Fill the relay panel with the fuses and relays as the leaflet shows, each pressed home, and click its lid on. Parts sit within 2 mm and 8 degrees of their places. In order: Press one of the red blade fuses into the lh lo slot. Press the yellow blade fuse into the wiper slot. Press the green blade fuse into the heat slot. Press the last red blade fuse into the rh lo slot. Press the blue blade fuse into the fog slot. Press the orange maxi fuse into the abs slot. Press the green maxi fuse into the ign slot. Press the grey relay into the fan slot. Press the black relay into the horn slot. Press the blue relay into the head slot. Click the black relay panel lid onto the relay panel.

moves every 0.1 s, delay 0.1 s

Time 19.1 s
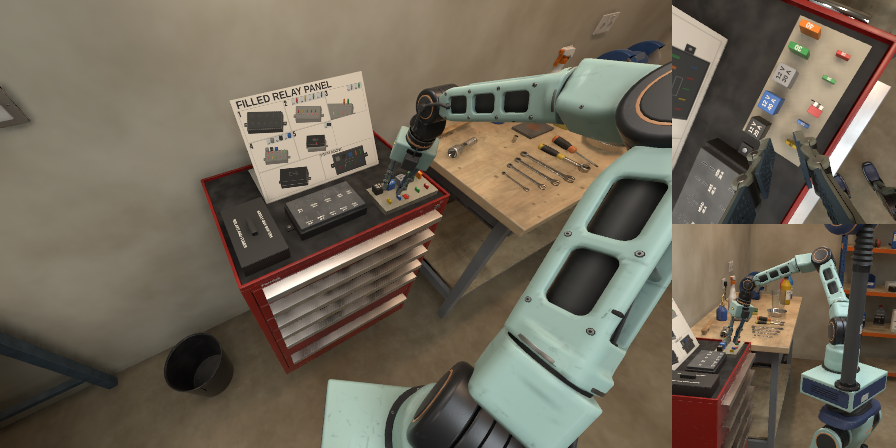C549 R544637402489597522592519464028e580536309

R507502502493517501500
R508502503493518500500
R507502503494518500500
R507502503494517500500
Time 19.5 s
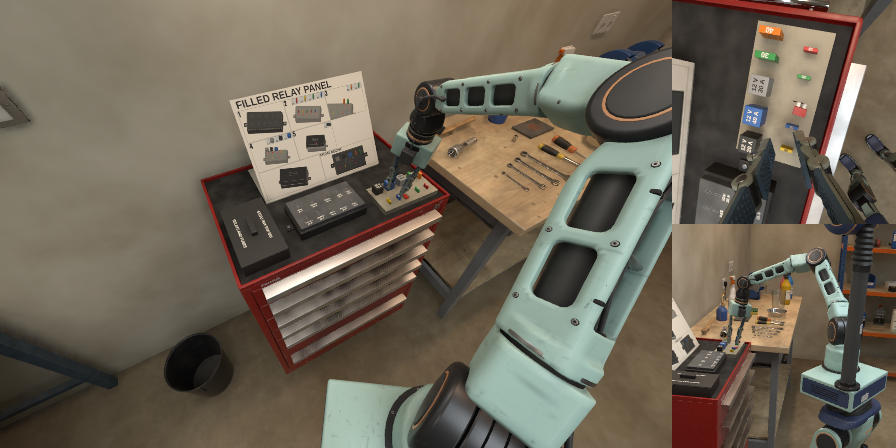C549 R547638403493599514576514437028e577538313

R508502503494518499500
R508502504494518499500
R508502503494518498500
R510503503494517498500
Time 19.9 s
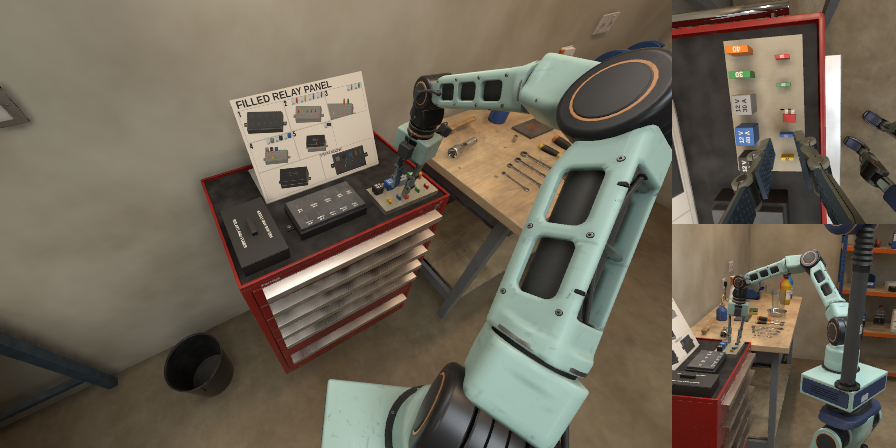C549 R551639404497600507559508420028e573540318

R510503504495516498500
R509503504496515498500
R505501502498509499500
hold
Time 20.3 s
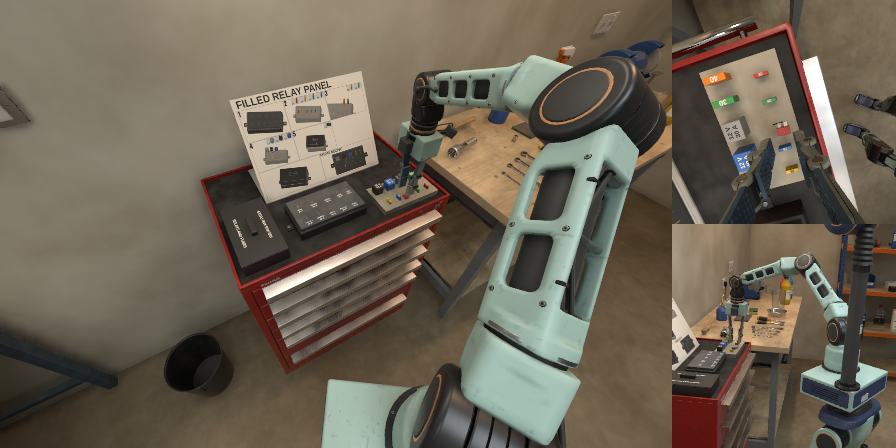C549 R554640405500600501542501409028e570543322

hold
hold
R501503500500501500500
R502506500500502500500
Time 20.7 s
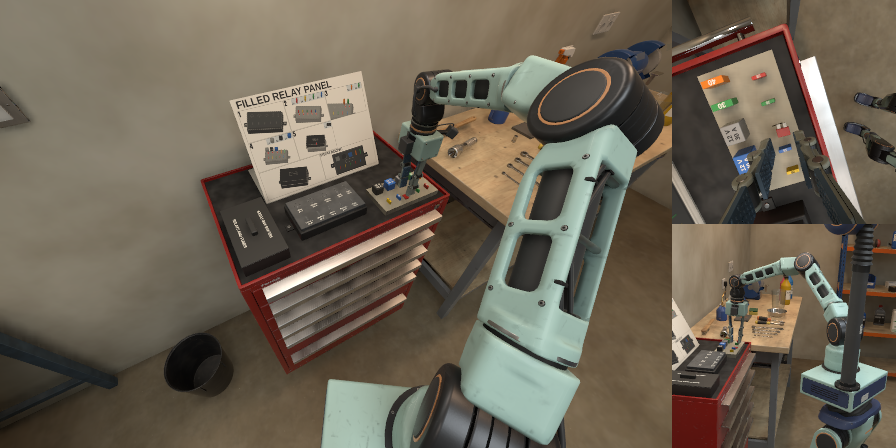C549 R554640405500600501541501409028e570543322

R501510500
R500512501
R500512500
R500511500
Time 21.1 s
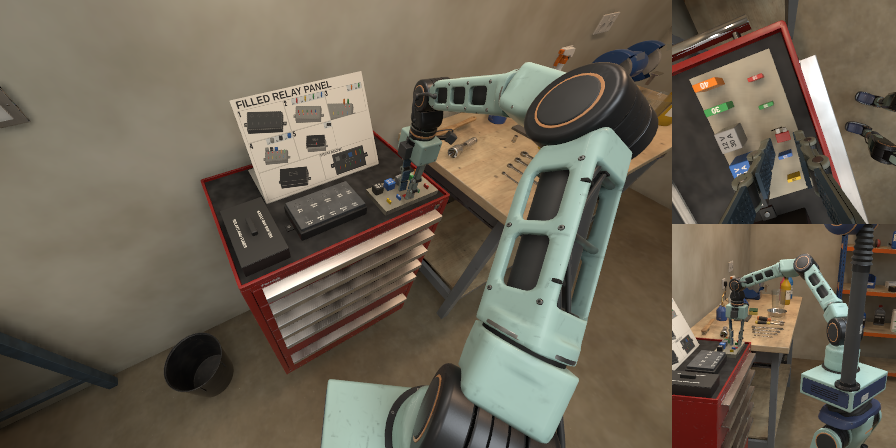C549 R555645405500600501540501408028e571545323

R500508500
R500507500
hold
hold
